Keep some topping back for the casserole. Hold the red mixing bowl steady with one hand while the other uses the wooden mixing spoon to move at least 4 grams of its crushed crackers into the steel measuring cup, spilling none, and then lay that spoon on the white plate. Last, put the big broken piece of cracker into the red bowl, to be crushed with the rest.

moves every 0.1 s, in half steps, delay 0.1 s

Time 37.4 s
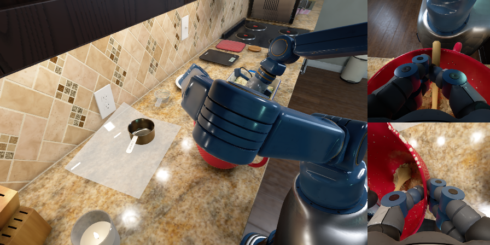C542 R545609395457590496552529581000t500484615i515505618m485507619e617535343 L544607365575560474462508408000t500505614i517495618m483495618e512548307

hold
hold
hold
hold
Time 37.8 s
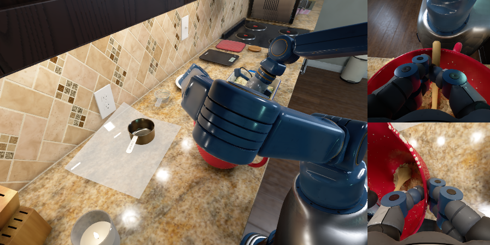C542 R545609395457590496552529581000t500484615i516505618m485507619e617535343 L544607365575560474462508408000t500505614i517495618m483495618e512548307

L496502501500502503500
R498498501 L490504503499506506500t500507503i498495502m502495502
R497500502 L484506505497508510500t500510501i498488501m502489501
R497500502i499498498 L482506506499510511500t500516502i498484499m502484499
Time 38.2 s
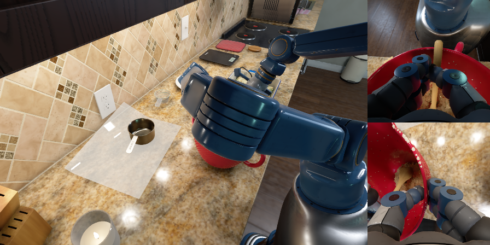C542 R544608396457590496552529581000t500484615i516505618m485507619e617536343 L542607366573562472460506409000t500506614i517494619m484494619e511548308

L481508505499512511500m501486498
R497500500 L481508505499510511500t500516502i500488499m500491498
R496500501 L479508506499510511500t500514502i500493500m500493500
L481506505497510510500t500512501
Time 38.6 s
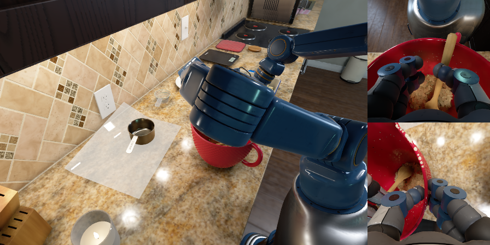C542 R544609396457590496552529581000t500484615i515507618m484506619e616536343 L538608367565568466452501412016t500520615i515481617m485482617e511546313

R494498499 L484504502499508508500
L488504501499506506500t500506501
L494502502t500503501
Lt500501502
